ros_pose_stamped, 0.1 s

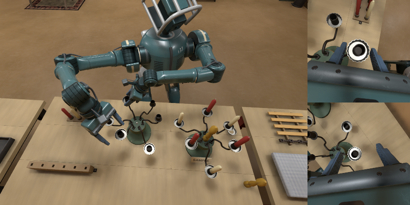R 485 -356 313, 30 31 -90, 72 -70 0, 85. L 271 -278 220, -18 -56 -81, -95 31 -1, 60. Base. Camera 734 -268 846, -54 16 -83, 27 96 1
right_pose: {position: {x: 0.4846, y: -0.3562, z: 0.3134}, orientation: {x: -0.899, y: -0.380, z: -0.201, w: 0.086}}
right_gripper: {position: 0.0850}
left_pose: {position: {x: 0.2708, y: -0.2778, z: 0.2202}, orientation: {x: 0.557, y: -0.770, z: 0.185, w: 0.251}}
left_gripper: {position: 0.0597}
base: {forward: 0.0000, left: 0.0000, turn_left: 0.000}

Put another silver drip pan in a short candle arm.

right_pose: {position: {x: 0.4850, y: -0.3561, z: 0.3130}, orientation: {x: -0.899, y: -0.380, z: -0.201, w: 0.086}}
left_pose: {position: {x: 0.2710, y: -0.2779, z: 0.2197}, orientation: {x: 0.558, y: -0.770, z: 0.183, w: 0.251}}
left_gripper: {position: 0.0696}
base: {forward: 0.0000, left: -0.0001, turn_left: 0.000}
